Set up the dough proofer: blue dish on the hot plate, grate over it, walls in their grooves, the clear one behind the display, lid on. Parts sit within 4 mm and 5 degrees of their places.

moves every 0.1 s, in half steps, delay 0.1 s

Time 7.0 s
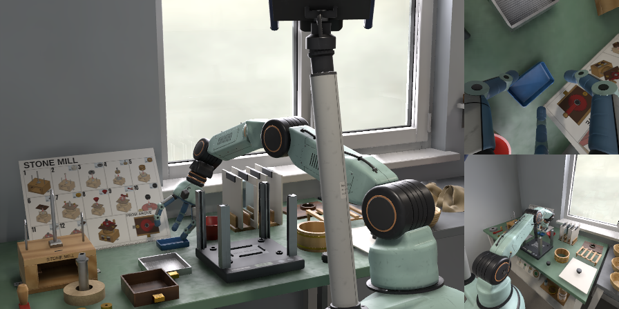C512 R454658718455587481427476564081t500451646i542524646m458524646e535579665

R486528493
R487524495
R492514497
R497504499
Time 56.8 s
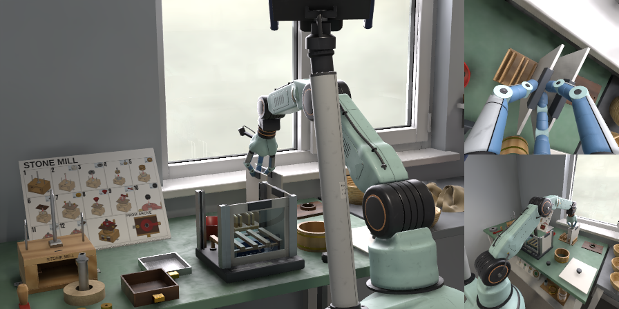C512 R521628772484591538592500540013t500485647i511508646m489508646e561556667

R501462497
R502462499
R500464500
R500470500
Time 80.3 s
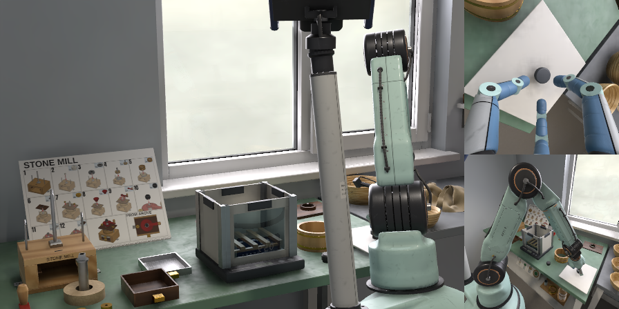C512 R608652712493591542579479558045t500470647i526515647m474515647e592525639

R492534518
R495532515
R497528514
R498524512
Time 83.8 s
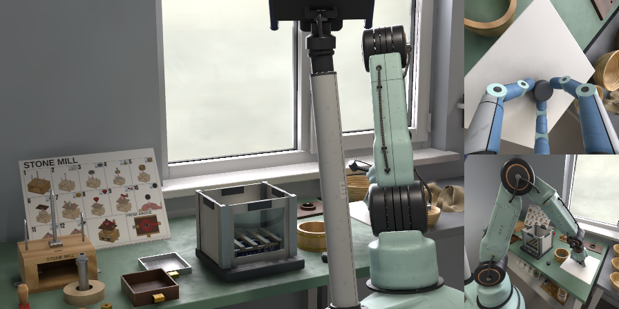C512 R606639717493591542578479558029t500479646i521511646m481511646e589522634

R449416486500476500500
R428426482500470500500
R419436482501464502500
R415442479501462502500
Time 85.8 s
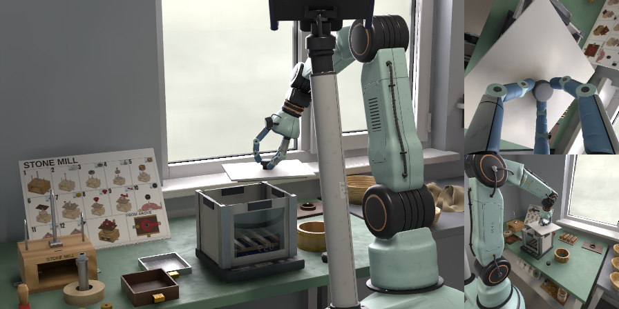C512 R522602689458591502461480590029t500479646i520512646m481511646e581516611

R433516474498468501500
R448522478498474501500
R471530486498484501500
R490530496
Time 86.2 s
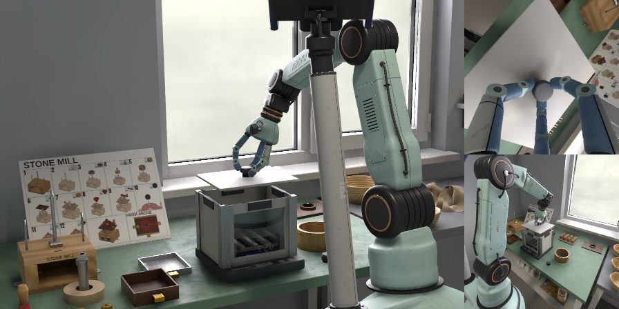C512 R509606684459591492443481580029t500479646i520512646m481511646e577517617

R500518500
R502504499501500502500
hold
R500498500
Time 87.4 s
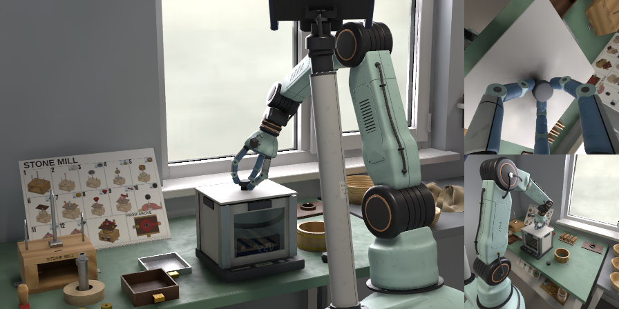C512 R509614683458590490441481579029t500479646i520512646m481511646e574519621

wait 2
R500502500t500506498i491496497m509496497
Rt500499500i499500500m501500500
Rt500498500i502501500m498501500
Rt500496500i503502500m496502500
Rt500492500i506503500m493504500
Rt500491500i505503500m492504500
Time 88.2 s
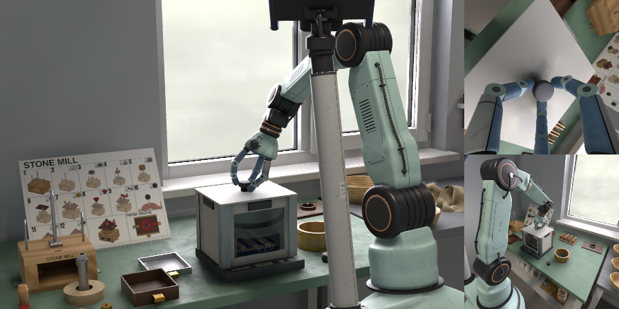C512 R509615683458590491441481579032t500477646i522513647m480512646e574519622

Rt500491501i502501500m492504501
Rt500493501m493503501
R504494500t500494501
R512480502m494502501
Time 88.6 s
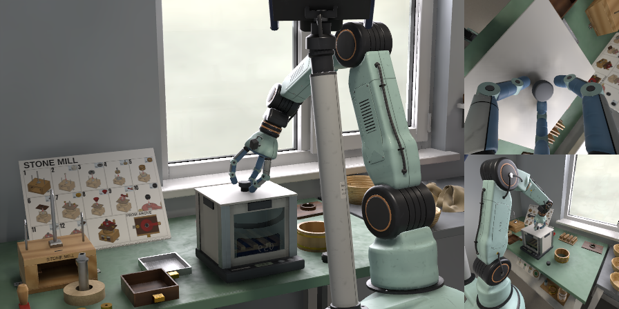C512 R509615683458590491441481579044t500470646i527515647m475515646e574519622

R517464504t500503499i496498498m503498499
R521454504t500512497i488493495m514492495
R526448505t500503500i501501500m503499500
R526444506t500505499i494497498m507496498
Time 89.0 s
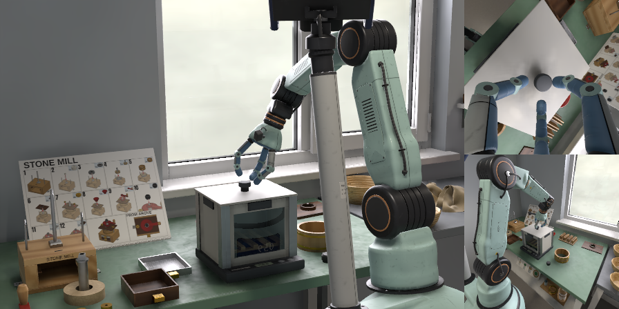C512 R512608684458590491441481579040t500470645i522513645m475514645e576518618

R528442506t500496502i507504503m495503503
R528440506500500500500
R526448505m495503502
R519462503
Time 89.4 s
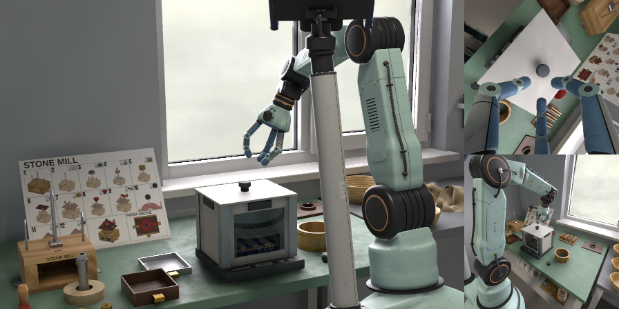C512 R518595685457590491441480579040t500471646i524514646m476514646e579516614

R510476504
hold
hold
R500500500
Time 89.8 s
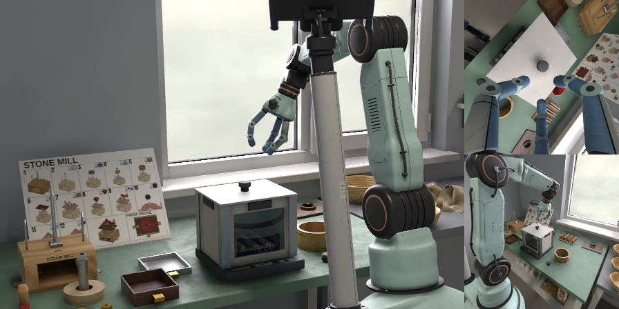C512 R521589686457590491441480579045t500470647i526515647m474515647e580516612

hold
hold
hold
hold
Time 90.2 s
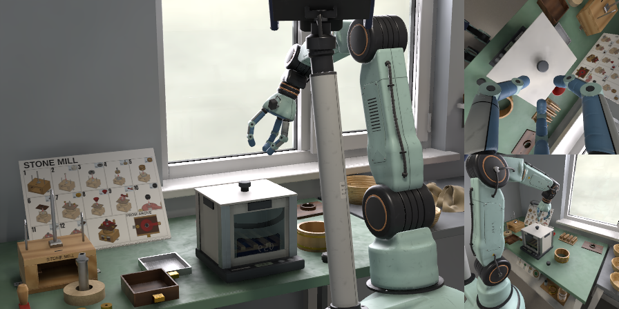C512 R521589686457590491441480579045t500470647i526515647m474515647e580516612

hold
hold
hold
hold
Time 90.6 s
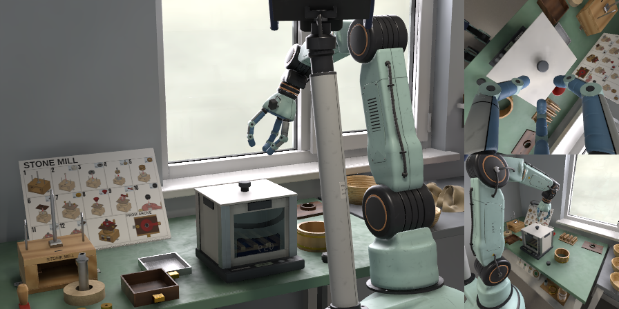C512 R521589686457590491441480579045t500470647i526515647m474515647e580516612

done
